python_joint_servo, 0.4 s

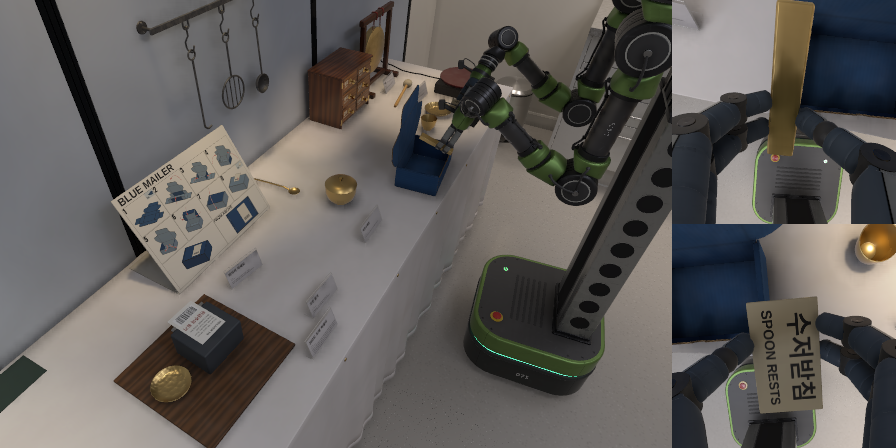R joints -2 -3 131 40 -102 102, 476 -143 219, 37 0 -93, -1 -100 0, 46, tips 0 -31 145, 12 32 146, -12 32 146. L joints -2 -3 132 40 -101 102, 474 139 219, 37 0 -93, 0 -100 0, 16, tips 0 17 144, 12 -17 146, -12 -16 146. Torso joints 618. Base. Camera 318 1406 1006, 27 -69 -67, -93 -38 1
right.servo_j([-0.030, -0.048, 2.291, 0.702, -1.773, 1.785])
right.gripper.move(0.046)
right.move_thumb(0.000, -0.031, 0.145)
right.move_index(0.012, 0.032, 0.146)
right.move_middle(-0.012, 0.032, 0.146)
left.servo_j([-0.035, -0.056, 2.298, 0.699, -1.771, 1.781])
left.gripper.move(0.016)
left.move_thumb(0.000, 0.017, 0.144)
left.move_index(0.012, -0.017, 0.146)
left.move_middle(-0.012, -0.016, 0.146)
torso.move(0.618)
base.move(0.000, 0.000, 0.000)

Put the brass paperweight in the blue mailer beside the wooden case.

right.servo_j([-0.109, -0.016, 2.212, 0.656, -1.709, 1.811])
right.gripper.move(0.031)
right.move_thumb(0.000, -0.007, 0.137)
right.move_index(0.012, 0.011, 0.140)
right.move_middle(-0.012, 0.009, 0.139)
left.servo_j([-0.035, -0.057, 2.301, 0.699, -1.770, 1.781])
left.gripper.move(0.001)
left.move_thumb(0.000, -0.003, 0.136)
left.move_index(0.012, 0.003, 0.138)
left.move_middle(-0.012, 0.004, 0.137)
